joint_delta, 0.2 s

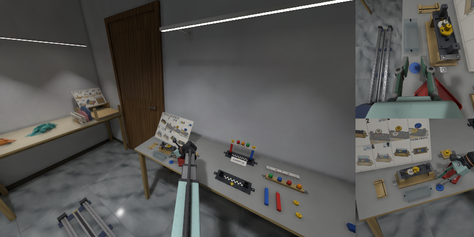R joints 65 89 86 86 46 -69 108, 495 -576 80, 76 -2 -65, -3 -100 0, 30. Torso joints 506. Camera 5 92 771, 49 -77 -40, -84 -54 0

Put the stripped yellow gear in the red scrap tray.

R490535519519490479530500
